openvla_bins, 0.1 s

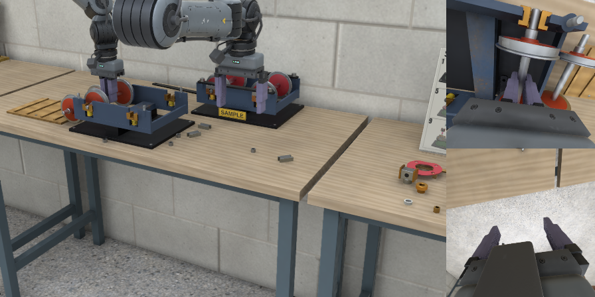R 42 -105 1346, 0 92 39, 88 18 -44, 94. L -358 -162 1802, 1 92 39, -88 -18 44, 15. Base. Camera 638, 0 -92 -39

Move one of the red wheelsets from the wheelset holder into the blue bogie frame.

128 128 128 128 128 128 255 128 128 128 128 128 128 87 128 128 128
